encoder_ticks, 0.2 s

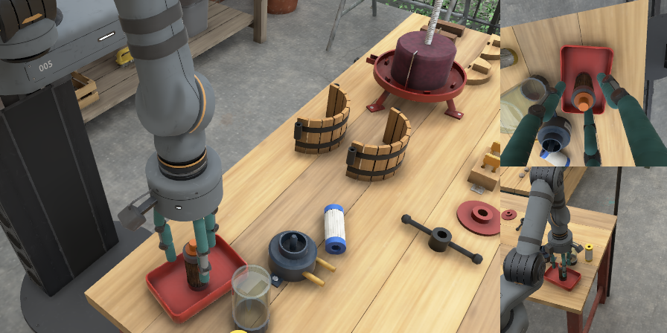R joints 26 -28 46 123 -4 12 -123, 510 -60 839, 0 0 -100, -84 -54 0, 62. Torso joints 804. Base. Camera 863 -373 1465, -45 58 -68, 79 61 0
2346,1728,2568,3452,2005,2188,644,62,804,0,0,2048

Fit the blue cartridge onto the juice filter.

2346,1728,2568,3453,2005,2188,644,74,804,0,0,2048
